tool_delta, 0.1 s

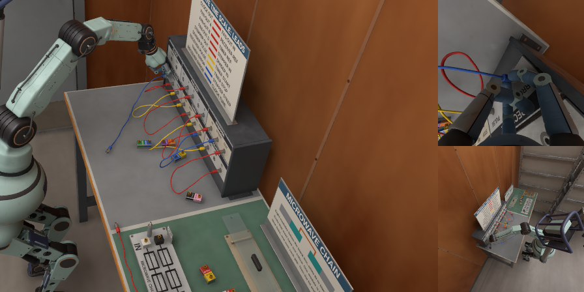R -33 1316 1818, 43 88 18, 82 -47 34, 16, tips 0 26 98, 10 -3 141, -11 -3 141. Base. Camera 1418, 11 68 72, 99 -16 0

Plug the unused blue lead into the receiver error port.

R500508503499500500486t500499500i482501490m519503491 B500500500
